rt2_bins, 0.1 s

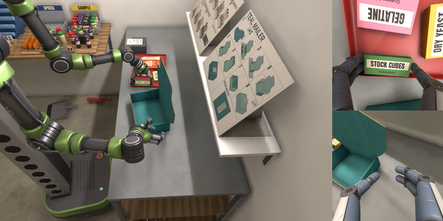R 540 -236 995, 66 39 -64, 51 -86 0, 34, tips 0 -26 146, 12 25 146, -12 25 147. L 548 266 840, 2 7 -100, 96 -27 0, 99, tips 0 59 146, 12 -57 146, -12 -59 146. Base. Camera 437 -776 1806, 16 62 -77, 97 -23 2

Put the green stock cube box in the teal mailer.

0 128 128 128 128 128 128 186 128 128 128 128 128 128 128 128 128 128 128 129 128 128 128 89 128 129 128 128 127 128 128 130 128 128 128 128
